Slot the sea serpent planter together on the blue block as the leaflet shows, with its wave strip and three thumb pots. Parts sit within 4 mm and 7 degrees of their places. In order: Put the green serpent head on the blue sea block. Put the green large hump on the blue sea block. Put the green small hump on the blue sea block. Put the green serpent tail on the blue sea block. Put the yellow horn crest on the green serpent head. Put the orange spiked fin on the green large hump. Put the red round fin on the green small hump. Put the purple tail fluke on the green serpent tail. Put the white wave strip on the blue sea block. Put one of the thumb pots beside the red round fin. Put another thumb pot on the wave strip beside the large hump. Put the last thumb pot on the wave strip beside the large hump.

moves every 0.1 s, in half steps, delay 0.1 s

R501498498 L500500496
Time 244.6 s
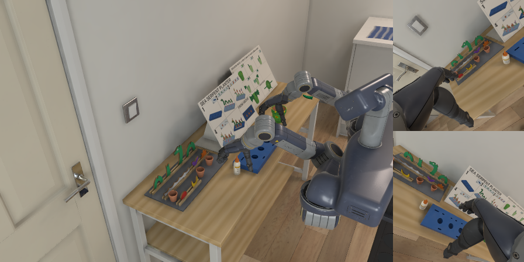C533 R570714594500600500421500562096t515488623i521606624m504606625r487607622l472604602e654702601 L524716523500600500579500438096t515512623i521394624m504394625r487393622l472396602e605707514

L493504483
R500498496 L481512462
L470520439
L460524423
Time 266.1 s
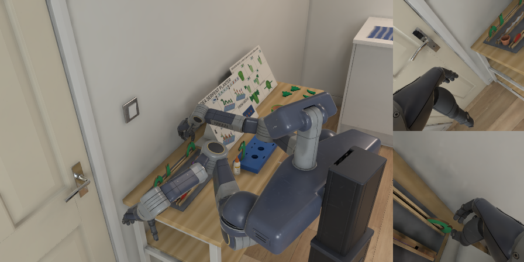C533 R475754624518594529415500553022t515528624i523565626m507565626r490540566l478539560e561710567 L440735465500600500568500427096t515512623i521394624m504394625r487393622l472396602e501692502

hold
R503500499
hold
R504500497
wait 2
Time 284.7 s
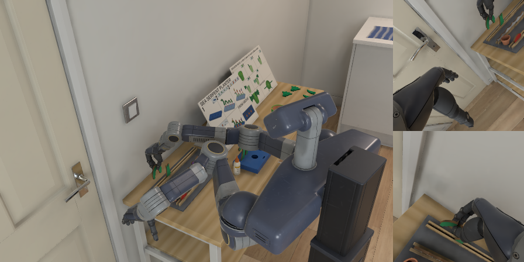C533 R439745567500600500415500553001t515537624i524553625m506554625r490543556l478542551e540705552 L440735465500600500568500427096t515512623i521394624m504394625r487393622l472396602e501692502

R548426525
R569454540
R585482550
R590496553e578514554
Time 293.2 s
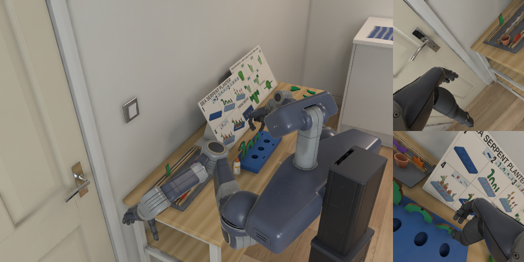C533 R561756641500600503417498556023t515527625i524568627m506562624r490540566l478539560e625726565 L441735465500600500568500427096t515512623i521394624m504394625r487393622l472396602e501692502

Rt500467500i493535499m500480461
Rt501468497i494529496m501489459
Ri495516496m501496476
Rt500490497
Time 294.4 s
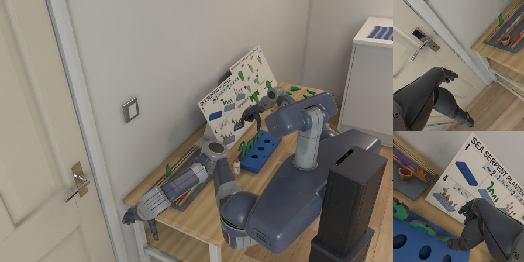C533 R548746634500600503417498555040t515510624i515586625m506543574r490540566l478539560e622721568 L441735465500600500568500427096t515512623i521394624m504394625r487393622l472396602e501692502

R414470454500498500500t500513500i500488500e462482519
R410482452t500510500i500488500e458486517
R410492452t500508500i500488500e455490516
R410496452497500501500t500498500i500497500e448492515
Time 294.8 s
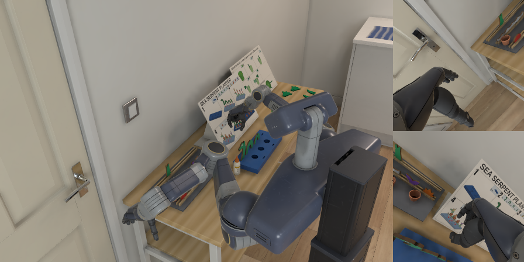C533 R529742624500600502416498555019t515524624i515573626m506543574r490540566l478539560e613718572 L441735465500600500568500427096t515512623i521394624m504394625r487393622l472396602e501692502

R408498451t500503499i500494499m500500499r500500499l501500499e444490515
R408498451t500502500i500496500m500500501r500500501l501500500e440488513
R408498451t500504500i500495500m500500501
R411498450500498500500t500503500m500500501r500500501
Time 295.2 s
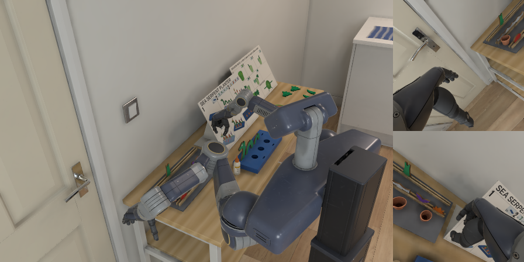C533 R508742614500600501416499555014t515526624i516567626m506543574r490540566l479539560e600716575 L440735465500600500568500427096t515512623i521394624m504394625r487393622l472396602e501692502

R411498450t500504499i500495499m500500499r500500499
R410498452t500502500i500499500m500501500r500500499e424484501
R410498452t500504499i500495499m500500499l500500499e424482496
R410498452t501509498i501491497m500500497r500500497l500500498e422484491
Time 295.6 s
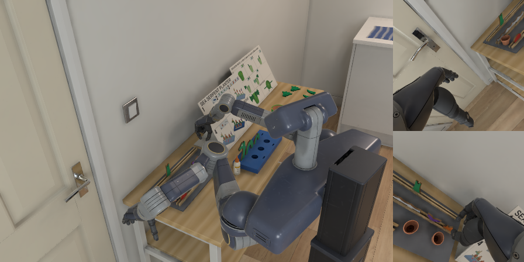C533 R488742603500600501416500554010t515529624i516564625m506544574r490540566l479539560e584713574 L440735465500600500568500427096t515512623i521394624m504394625r487393622l472396602e501692502

R410500452500498500500t500499500i500501500m500500501r500500501l499500500e418486485
R411504450i499504501m500500501r500500501l500500501e417486480
R413512451
R414524454
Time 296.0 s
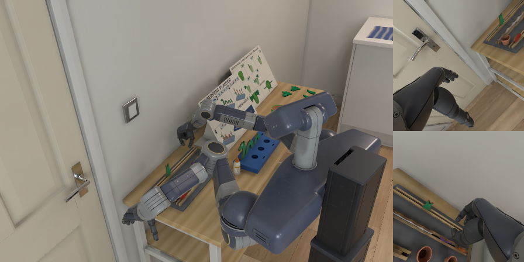C533 R468744593501600500415500553010t515529624i515564625m506543574r490540566l479539560e567710570 L440735465500600500568500427096t515512623i521394624m504394625r487393622l472396602e501692502

R421534457
R430540461
R444536468
R462526477
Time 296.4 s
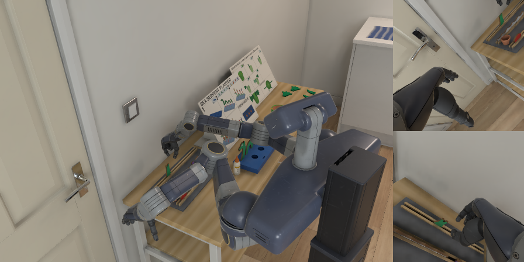C533 R452752584500600500415500553011t515528624i515565625m506543574r490540566l479539560e552712562 L440735465500600500568500427096t515512623i521394624m504394625r487393622l472396602e501692502

R481514489
R495504496
hold
hold
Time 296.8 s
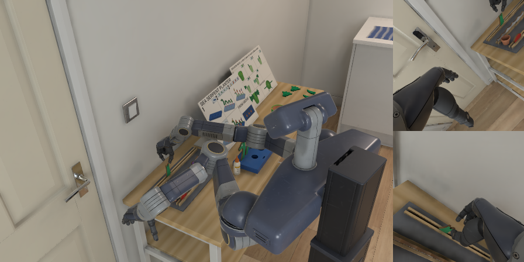C533 R449754583500600501415500553011t515528624i515565625m506543574r490540566l479539560e549712560 L440735465500600500568500427096t515512623i521394624m504394625r487393622l472396602e501692502

hold
hold
R504500500
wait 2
R502498496
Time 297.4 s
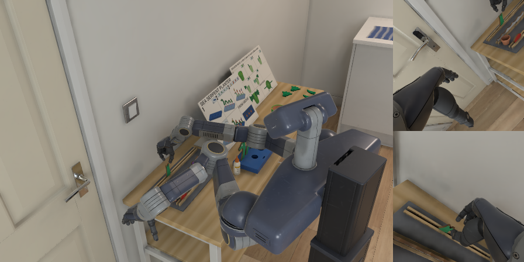C533 R450754583500600501415500553011t515528624i515565625m506543574r490540566l479539560e550712560 L440735465500600500568500427096t515512623i521394624m504394625r487393622l472396602e501692502

hold
R503502499
R503514499
R501528498
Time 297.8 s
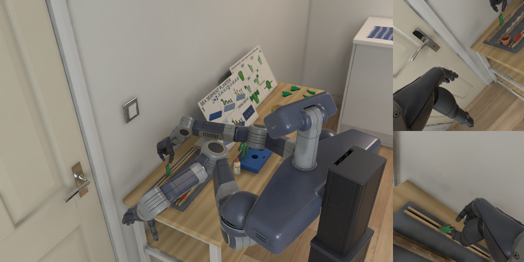C533 R450755583500600501415500553011t515528624i515565625m506543574r490540566l479539560e550713560 L440735465500600500568500427096t515512623i521394624m504394625r487393622l472396602e501692502

R501538498e497512496
R501540498
R503532499
R503524499
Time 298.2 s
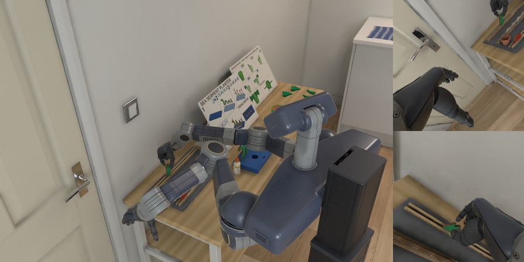C533 R449763583500600500415500553011t515528624i515565625m506543574r490540566l479539560e550716559 L440735465500600500568500427096t515512623i521394624m504394625r487393622l472396602e501692502

R503512499
hold
hold
Rt500503500i500497500
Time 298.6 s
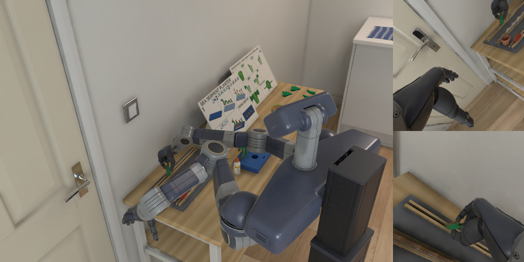C533 R450766583500600501415500553011t515528624i515565625m506543574r490540566l479539560e550717559 L440735465500600500568500427096t515512623i521394624m504394625r487393622l472396602e501692502

Rt500504500i500496500
hold
Rt500503500i501495500
Rt500503500i501496500
Ri501496500
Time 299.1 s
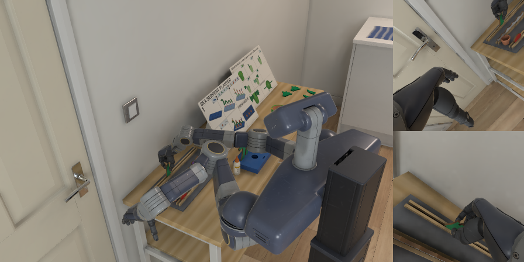C533 R450766583500600501415500553004t515533624i516559625m506543574r490540566l479539560e550717559 L440735465500600500568500427096t515512623i521394624m504394625r487393622l472396602e501692502

Rt499503500i500495500
Rt500503500
Ri500495500
Ri500497500
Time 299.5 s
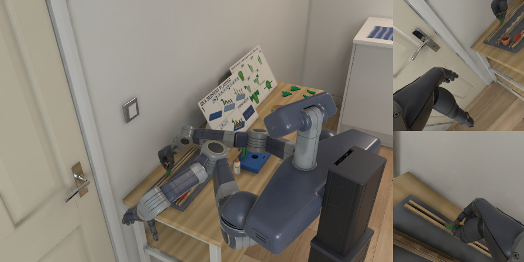C533 R450765583500600501415500553000t515536624i516555626m506543574r490540566l479539560e550717559 L440735465500600500568500427096t515512623i521394624m504394625r487393622l472396602e501692502

Rt500504499i501494498r500500499l500500499
Rt501510497i502489495m500500497r500500497l500500497
Rt502514495i503486493l501500497
Rt501514495m500500497r500500497
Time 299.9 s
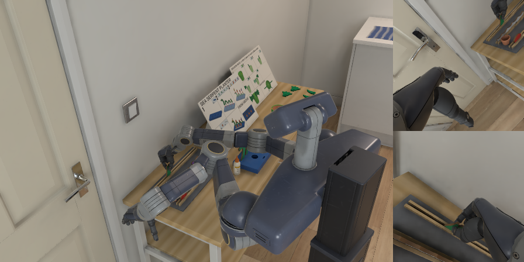C533 R449766583500600501415500553000t515536624i516553625m506544573r490540564l479539558e550717559 L440735465500600500568500427096t515512623i521394624m504394625r487393622l472396602e501692502

Rt501514495i502486494m500500497r500500497l501501497
Rm500500497
Rm500500497r500500497
R503496499m500500497r500500497l500500498
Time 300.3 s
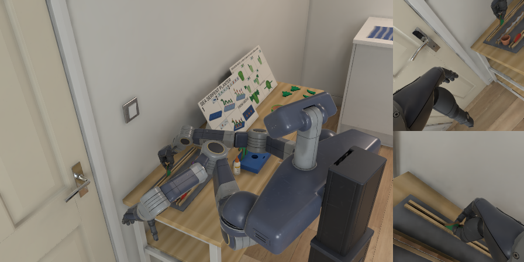C533 R450766583500600501415500553000t515537624i516553625m506544569r490540561l479540555e550717559 L440735465500600500568500427096t515512623i521394624m504394625r487393622l472396602e501692502

R503480499
R501462498m500500497r500501497l500500498
R501460498
R502468496m500500497l500501499
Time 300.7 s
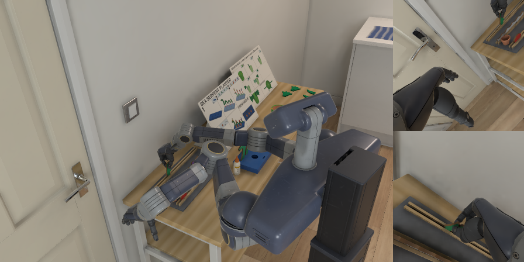C533 R449760583500600501415500553000t515537624i516553625m506544566r491541558l479540553e550715560 L440735465500600500568500427096t515512623i521394624m504394625r487393622l472396602e501692502

R503482499m500501498r499501499l500501499
R503494499498500499500
hold
Rt502513496r500502499l500501499
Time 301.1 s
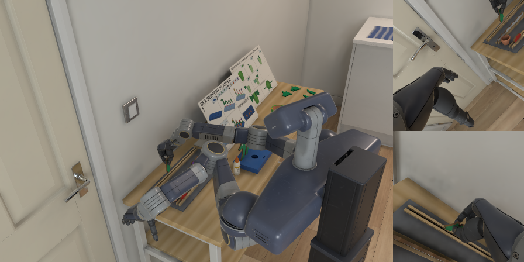C533 R450757583500600500415500553000t515537624i516553625m506545563r490542557l478541551e550714560 L440735465500600500568500427096t515512623i521394624m504394625r487393622l472396602e501692502

R503496499
R503478499
R503454499
R506428501e498462504
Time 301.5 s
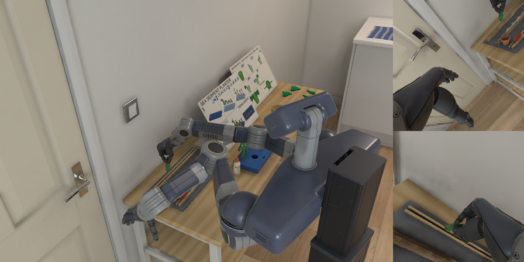C533 R450753583500600500415500553000t515538624i516553625m506545563r490543556l478542551e550712560 L440735465500600500568500427096t515512623i521394624m504394625r487393622l472396602e501692502

R515418505e505454509
R542436523
R571466541
R588486552500502500500
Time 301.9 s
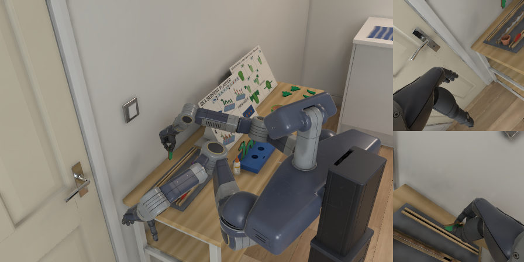C533 R458739588500600500415500553000t515538624i516553625m506545563r490543556l478542551e557706565 L440735465500600500568500427096t515512623i521394624m504394625r487393622l472396602e501692502

R591498551
R589500550500502500500e575516530
R589498550e575508525
R589498550498502499500
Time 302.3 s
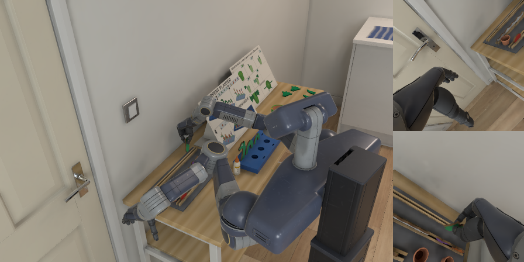C533 R478739600500600501416500555000t515538624i516553625m506545563r490543556l478542551e575709573 L440735465500600500568500427096t515512623i521394624m504394625r487393622l472396602e501692502

R589500550
R589500550500502500500
R589498550e565506507
R587498549
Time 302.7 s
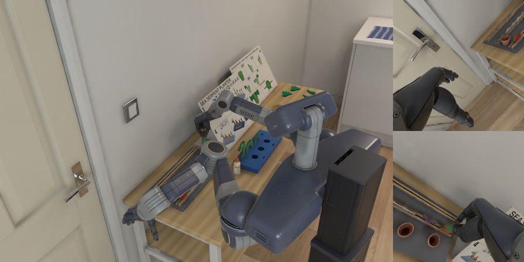C533 R497739612500600500417500556000t515538624i516553625m506545563r490543556l478542551e590713575 L440735465500600500568500427096t515512623i521394624m504394625r487393622l472396602e501692502

R587498549500502500500
R587498549
R589498550
R589498550499502497500t503513495i502486495m500500499e543502494
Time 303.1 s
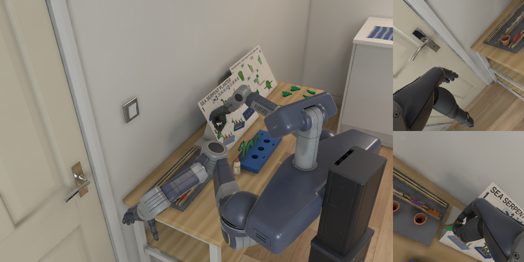C533 R517739624500600500418499557000t515538624i516553625m506545563r490543556l478542551e603715574 L440735465500600500568500427096t515512623i521394624m504394625r487393622l472396602e501692502

R587498549e541496493
R587498549500502500500e539498492
R587498549500502500500e535498492
R587498549e528496493
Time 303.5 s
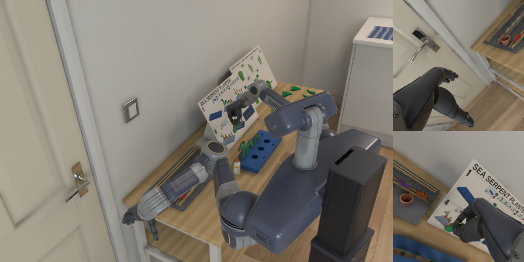C533 R536739635500600500418500558000t515538623i516553626m506545562r490543556l478542551e612715573 L441735465500600500568500427096t515512623i521394624m504394625r487393622l472396602e501692502

R587498549501502498500e522492495
R587498549
R587498549500502500500
R587498549500502500500
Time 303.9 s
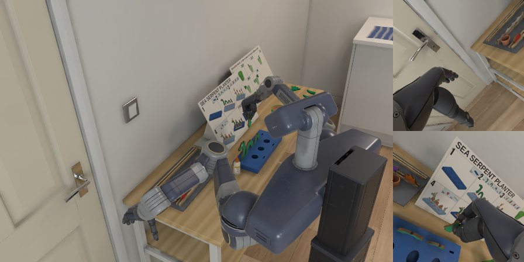C533 R556739647501600500419501559000t515538623i516553626m506545562r490543556l478542551e617713572 L441735465500600500568500427096t515512623i521394624m504394625r487393622l472396602e501692502

R585504546
R565532536503502499500
R542562523
R522572510e500526496
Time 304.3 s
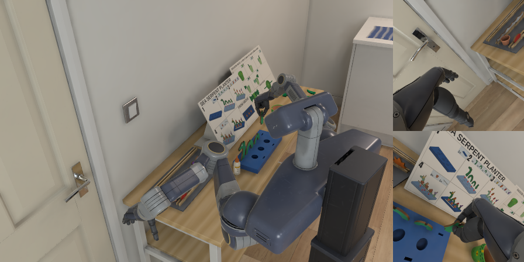C533 R570747656501600500420500560000t515538623i516553626m506545562r490543556l478542551e617714572 L441735465500600500568500427096t515512623i521394624m504394625r487393622l472396602e501692502

R506564501
R500546496
R500530496
R499512497
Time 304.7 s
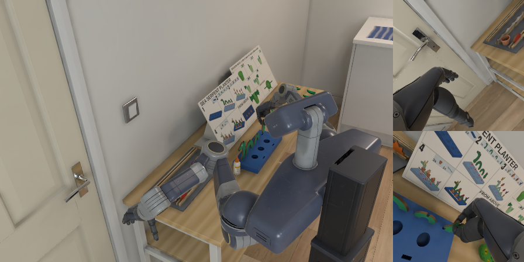C533 R571758656501600500420500560000t515538623i516553626m506545562r490543556l478542551e617719571 L441735465500600500568500427096t515512623i521394624m504394625r487393622l472396602e501692502

R499502497
R499498497500500500500
hold
hold
R500500496502498505500
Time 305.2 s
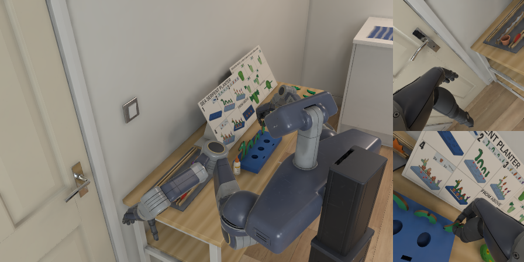C533 R571759656501600500420500560000t515538623i516553626m506545562r490543556l478542551e617719571 L441735465500600500568500427096t515512623i521394624m504394625r487393622l472396602e501692502

R502502496505498509500
R502504496505498509500
R499504497503498508500
R500504496
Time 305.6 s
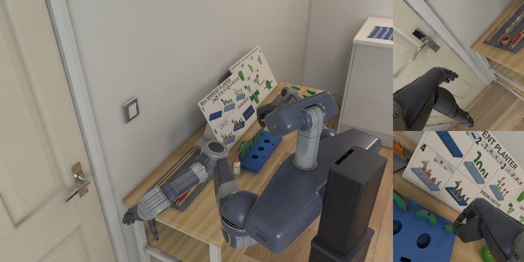C533 R571760656494600503419494558000t515538623i516553626m506545562r490543556l478542551e618722569 L441735465500600500568500427096t515512623i521394624m504394625r487393622l472396602e501692502

R500504496
R499504497
R499504497
hold
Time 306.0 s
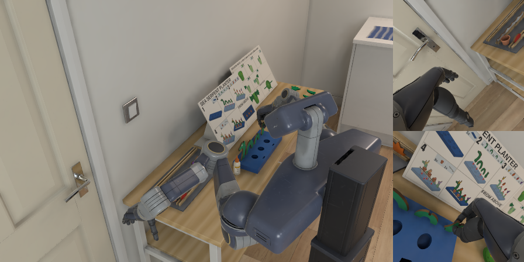C533 R571761656494600503419494558000t515538623i516553626m506545562r490543556l478542551e618723569 L441735465500600500568500427096t515512623i521394624m504394625r487393622l472396602e501692502

hold
R502498496
hold
hold
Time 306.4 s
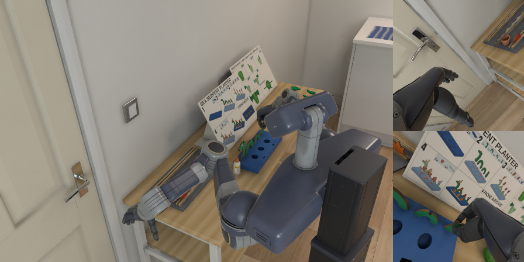C533 R571762656494600503419494558000t515538623i516553626m506545562r490543556l478542551e618723569 L441735465500600500568500427096t515512623i521394624m504394625r487393622l472396602e501692502

hold
R497496496
hold
hold
hold
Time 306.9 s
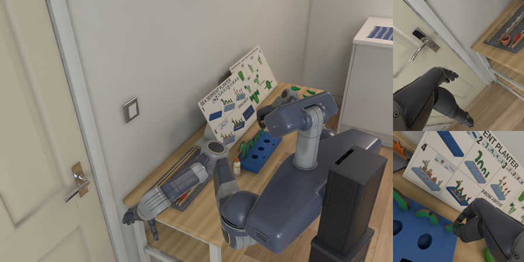C533 R571761656494600503419494558000t515538623i516553626m506545562r490543556l478542551e618723569 L441735465500600500568500427096t515512623i521394624m504394625r487393622l472396602e501692502

R499504497
R501510498499500502500
R501512498
R499510497
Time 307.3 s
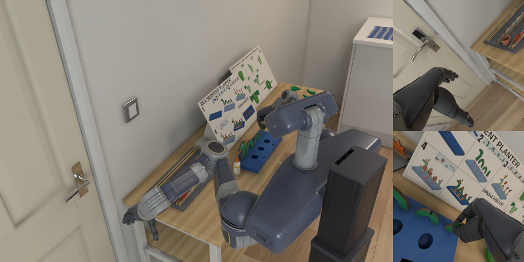C533 R571764656493600502419493558000t515538623i516553626m506545562r490543556l478542551e618724569 L441735465500600500568500427096t515512623i521394624m504394625r487393622l472396602e501692502

hold
hold
hold
Rt501506498i501492497
Rt501500500i500499500
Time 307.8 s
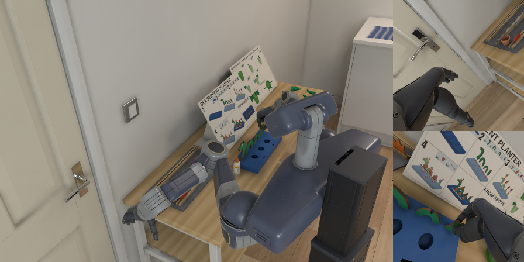C533 R571764656493600502419493558000t515538623i516553626m506545562r490543556l478542551e618724569 L441735465500600500568500427096t515512623i521394624m504394625r487393622l472396602e501692502

Rt500499500i500502500
Rt500498500i499503500
Rt500496500i499504500
Rt500492500i499510499m500500502r500499502l500499501
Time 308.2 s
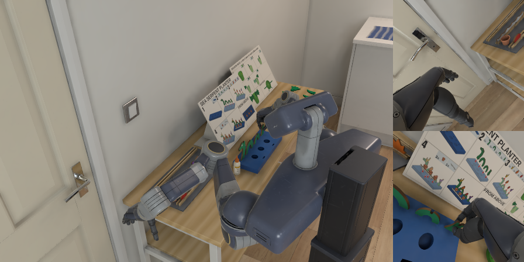C533 R571764656493600502419493558001t515535624i516556626m506545562r490543556l478542551e618725569 L441735465500600500568500427096t515512623i521394624m504394625r487393622l472396602e501692502

R501496498i499508500m500499507r500496504l501497503
Rt500497501m500499505r500499505l500499504
Rm500499507r500499503l500499503
Rm500500505r500501505l500499506
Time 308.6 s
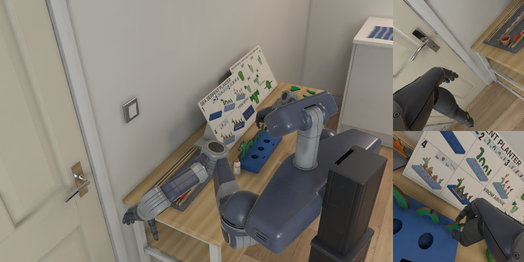C533 R571764656493600502419493558010t515529624i515565626m507543568r490541560l478540554e618724569 L441735465500600500568500427096t515512623i521394624m504394625r487393622l472396602e501692502

Rm500500505
hold
Rm500500502r500500502
hold
Rr500499501
Rr500499501
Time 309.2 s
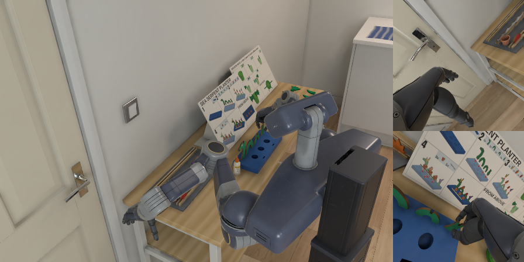C533 R571764656493600502419493558009t515530625i515565626m507543574r490541566l478539559e618724569 L441735465500600500568500427096t515512623i521394624m504394625r487393622l472396602e501692502

hold
R500486496
R500466496
R495448491t500499500i500501500
R485442481501498498500e512478503
